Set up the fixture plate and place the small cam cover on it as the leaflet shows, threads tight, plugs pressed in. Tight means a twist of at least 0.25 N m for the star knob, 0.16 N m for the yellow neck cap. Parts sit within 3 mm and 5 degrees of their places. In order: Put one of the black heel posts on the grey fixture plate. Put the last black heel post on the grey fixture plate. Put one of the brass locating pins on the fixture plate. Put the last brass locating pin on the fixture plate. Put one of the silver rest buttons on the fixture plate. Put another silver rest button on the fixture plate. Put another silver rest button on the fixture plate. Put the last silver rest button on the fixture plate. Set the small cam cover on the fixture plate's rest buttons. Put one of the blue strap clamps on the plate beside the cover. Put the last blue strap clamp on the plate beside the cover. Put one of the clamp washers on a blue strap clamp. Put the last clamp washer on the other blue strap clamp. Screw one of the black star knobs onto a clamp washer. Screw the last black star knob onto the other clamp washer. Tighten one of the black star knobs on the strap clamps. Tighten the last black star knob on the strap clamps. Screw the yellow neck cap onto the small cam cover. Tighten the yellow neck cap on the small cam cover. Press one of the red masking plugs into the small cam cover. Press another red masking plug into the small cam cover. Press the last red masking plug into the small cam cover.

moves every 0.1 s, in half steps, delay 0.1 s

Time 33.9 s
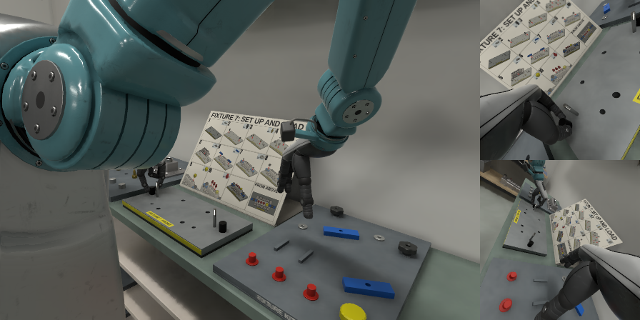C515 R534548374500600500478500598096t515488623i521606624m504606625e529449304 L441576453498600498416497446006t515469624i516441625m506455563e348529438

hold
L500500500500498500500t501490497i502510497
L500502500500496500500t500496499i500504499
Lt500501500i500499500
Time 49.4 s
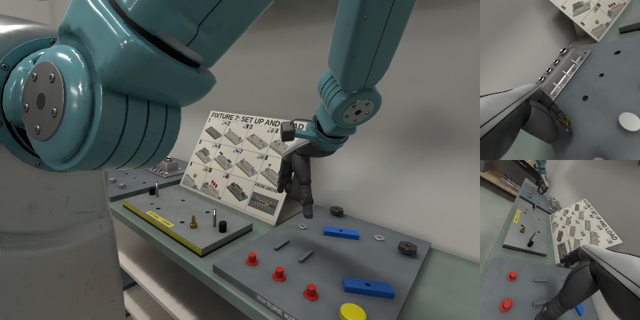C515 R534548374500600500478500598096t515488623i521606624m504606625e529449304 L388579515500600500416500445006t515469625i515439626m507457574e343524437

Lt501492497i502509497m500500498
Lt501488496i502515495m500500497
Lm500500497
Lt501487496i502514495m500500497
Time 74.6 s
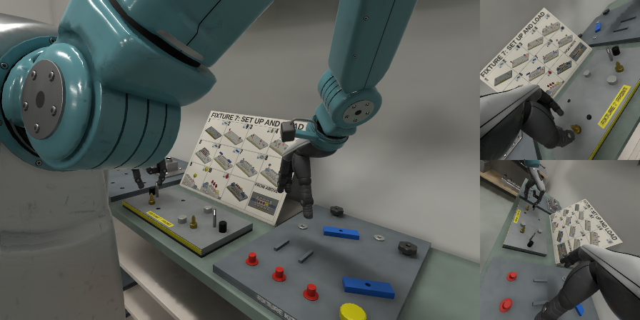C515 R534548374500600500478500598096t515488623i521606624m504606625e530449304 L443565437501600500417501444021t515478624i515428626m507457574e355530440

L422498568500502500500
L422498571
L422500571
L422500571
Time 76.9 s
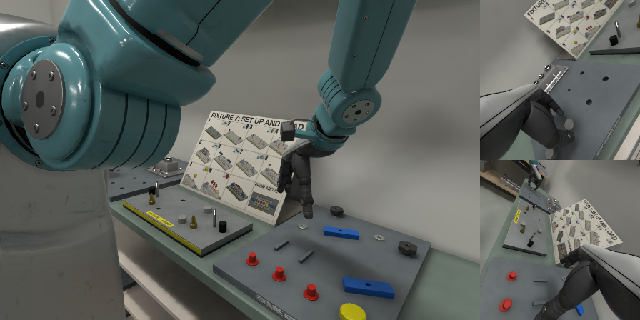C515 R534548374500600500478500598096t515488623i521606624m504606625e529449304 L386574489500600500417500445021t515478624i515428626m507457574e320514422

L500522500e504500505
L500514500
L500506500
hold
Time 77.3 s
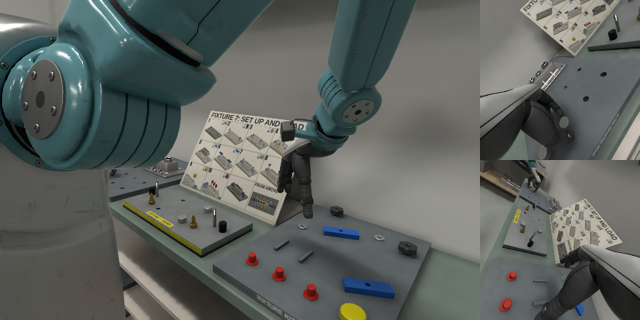C515 R534548374500600500478500598096t515488623i521606624m504606625e529449304 L386578489501600500417500445021t515478624i515428626m507457574e321515423

hold
Lt500497500i500505500
Lt500495500i500507500
Lt500495500i500507500
Lt500495500i500507500
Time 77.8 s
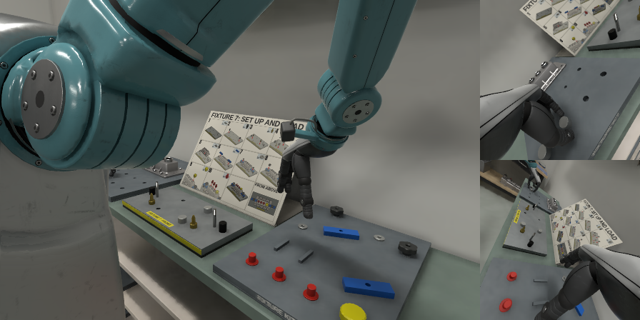C515 R534548374500600500478500598096t515488623i521606624m504606625e529449304 L386578489500600500417500445015t515475624i515433626m507457574e321515423

Lt499495500i500507500
Lt500495500i501508499
L500498500t500499500i501505499
L500484500t500494498i501509497m500500499
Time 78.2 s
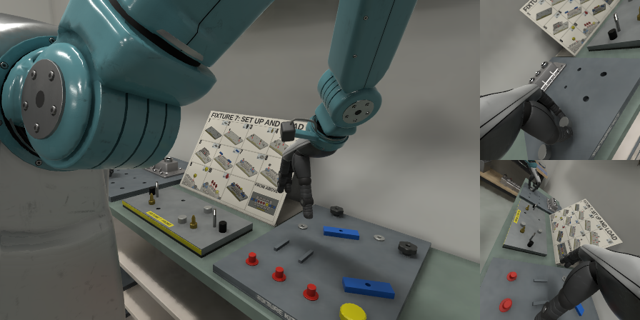C515 R534548374500600500478500598096t515488623i521606624m504606625e529449304 L386578489501600500417500445009t515471625i515438627m507457574e321515423

L504468498t501489497i502513496m500500497
L520460489t501485496i502514495
L542460476m500500497
L565464464500502500500t502484495i502514495m500500497
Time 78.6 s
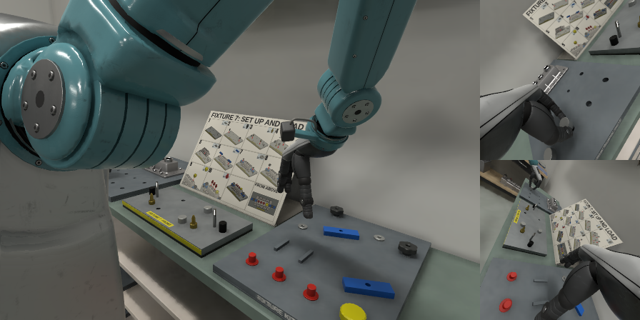C515 R534548374500600500478500598096t515488623i521606624m504606625e529449304 L389572487500600500417500445008t515472625i516440626m507457572e321513423

L579472455t502485496m500500497
L587476453
L588480451m500500497
L589484450
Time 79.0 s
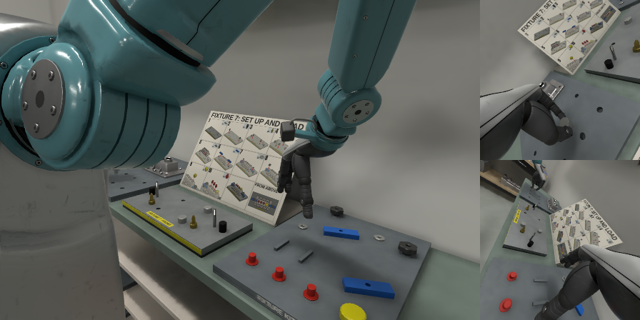C515 R534548374500600500478500598096t515488623i521606624m504606625e529449304 L404566479500600500416500445008t515471625i516440626m507456569e324515426

L589486450m500500497e546516533
L589488450
L591490451m500500497
L589494450
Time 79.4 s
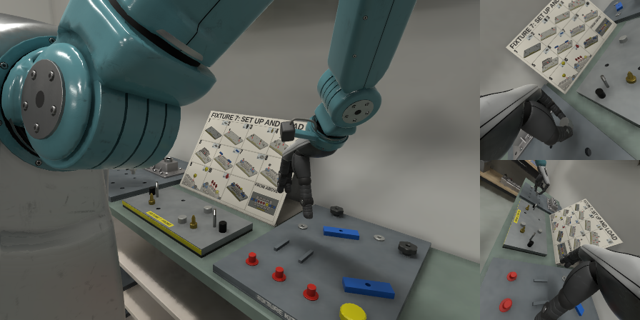C515 R534548374500600500478500598096t515488623i521606624m504606625e529449304 L423563468500600500416500445008t515471625i516440626m507456565e333519433

L589496450
L589498450m500499499
L591502451e586518527
L589508450
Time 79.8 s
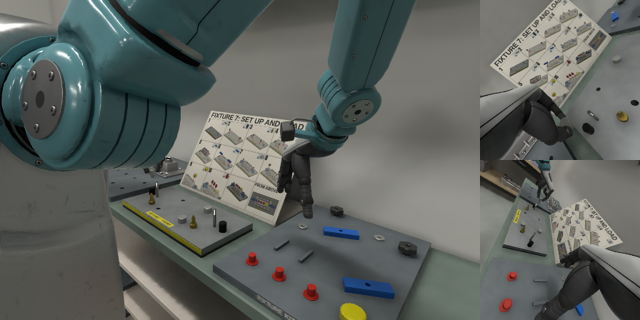C515 R534548374500600500478500598096t515488623i521606624m504606625e529449304 L445562456500600500416500445008t515471625i516440626m507456563e354525441

L586514450
L578524457
L564534465
L539534476
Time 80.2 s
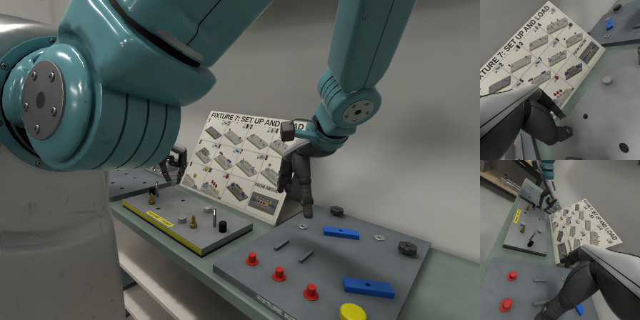C515 R534548374500600500478500598096t515488623i521606624m504606625e529449304 L462566446500600500416500445008t515471625i516440626m507455563e371531442

L519528488
L506516497
hold
hold
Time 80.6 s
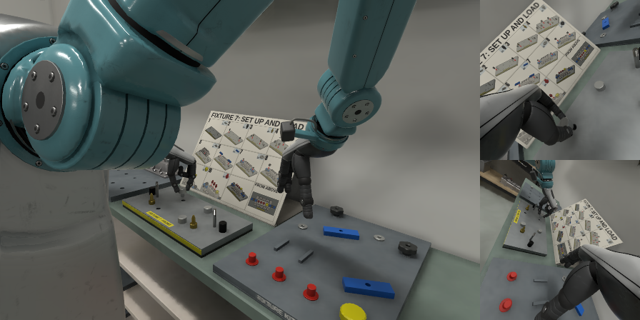C515 R534548374500600500478500598096t515488623i521606624m504606625e529449304 L466571444500600500416500445008t515471625i516440626m507455563e374533441

hold
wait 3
L500502500
L502506501
L503510502
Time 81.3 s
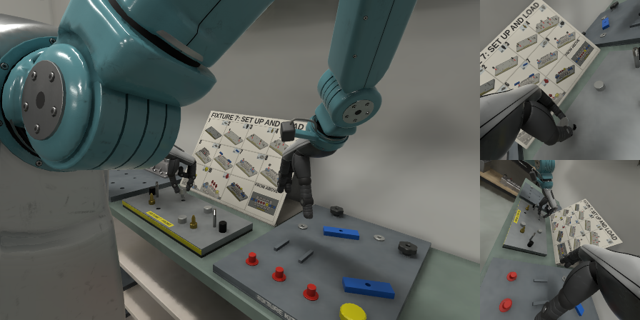C515 R534548374500600500478500598096t515488623i521606624m504606625e529449304 L466572444500600500416500445008t515471625i516440626m507455563e374533441

L502512501
L500512500
L499510502
L500510500
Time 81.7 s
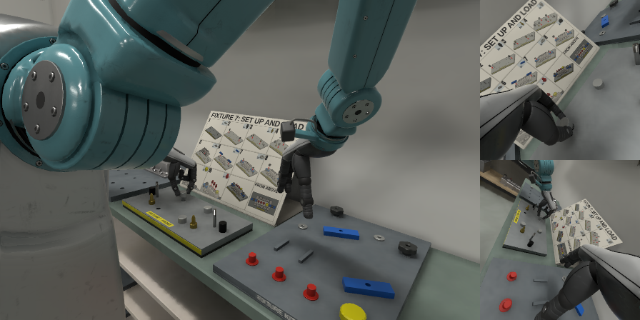C515 R534548374500600500478500598096t515488623i521606624m504606625e529449304 L467574444501600500416500445008t515471625i516440626m507455563e374535441

L500512500
L500512500
L500512500
L500510500
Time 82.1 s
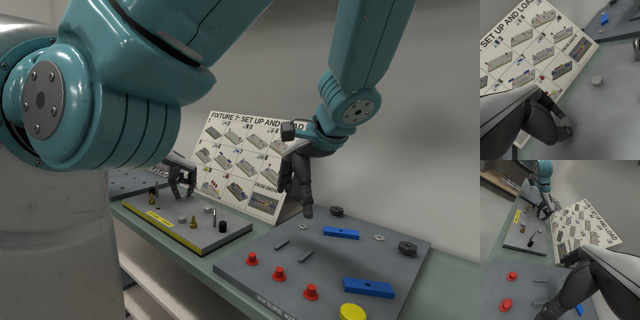C515 R534548374500600500478500598096t515488623i521606624m504606625e529449304 L467577444500600500416500445008t515471625i516440626m507455563e373535440

hold
hold
L500502500500498500500t501491498i501508498
L500502500500496500500t500498500i500501500
Lt500501500i500499500
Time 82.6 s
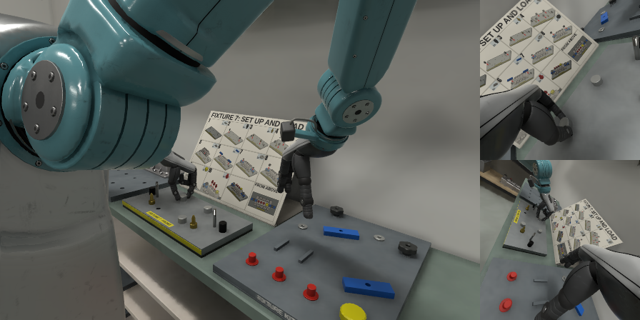C515 R534548374500600500478500598096t515488623i521606624m504606625e529449304 L467577444500600500417500445009t515471625i515440626m507455563e373536440

Lt500502500i500499500
Lt500502500i500498500
L500500500t500502500
L500488500t500506499i499491499m500501503
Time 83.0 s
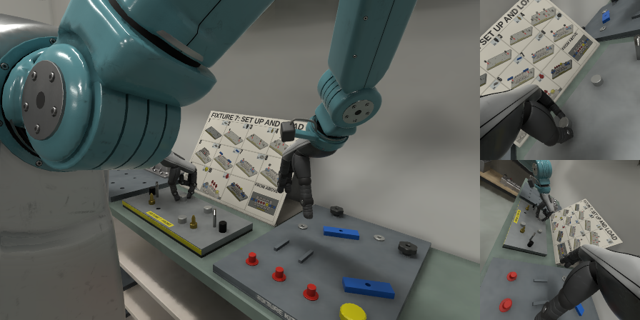C515 R534548374500600500478500598096t515488623i521606624m504606625e529449304 L467578444500600500417500444012t515474625i515438626m507455563e374536440

L498478503i500491499m500500504
L491476527t500502500m500503506e490476510
L478480554i500498500m499501507
L454484568m499500506
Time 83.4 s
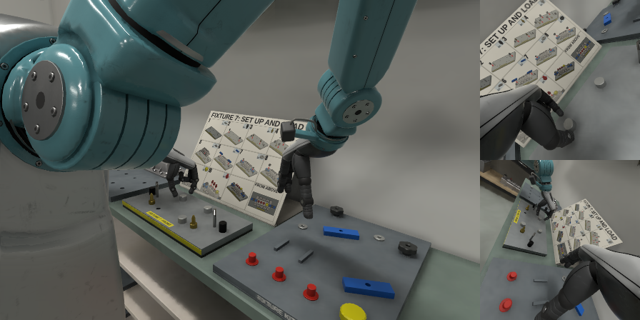C515 R534548374500600500478500598096t515488623i521606624m504606625e529449304 L466574446500600500417501444021t515479624i515429625m507457567e373534441

L432488569m500499504
L420490567
L415494564m500499502
L413496563
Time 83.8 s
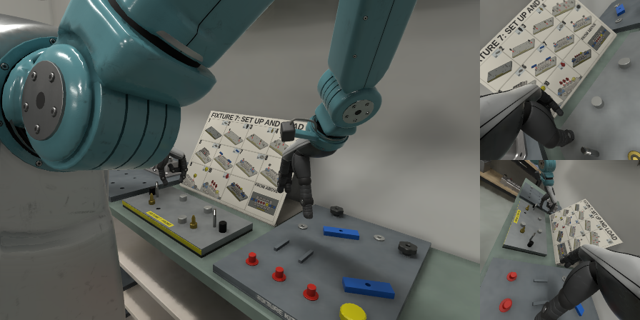C515 R534548374500600500478500598096t515488623i521606624m504606625e529449304 L453571461501600500417501444020t515478625i515428625m506457573e360529441

L412496560m500500501
L411496557
L410498556e440472479
L409500554
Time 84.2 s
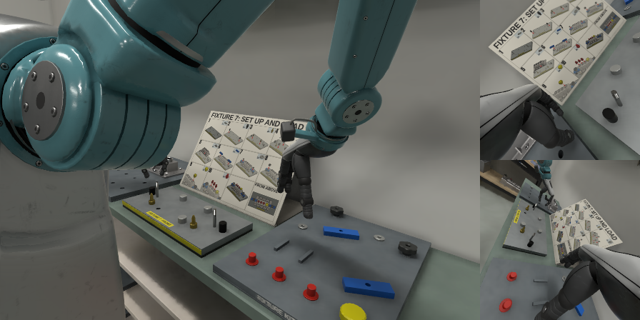C515 R534548374500600500478500598096t515488623i521606624m504606625e529449304 L434570474501600500417501444020t515478625i515429625m506457574e345525438

L407500553
L408500551499502502500
L407500550
L405500549
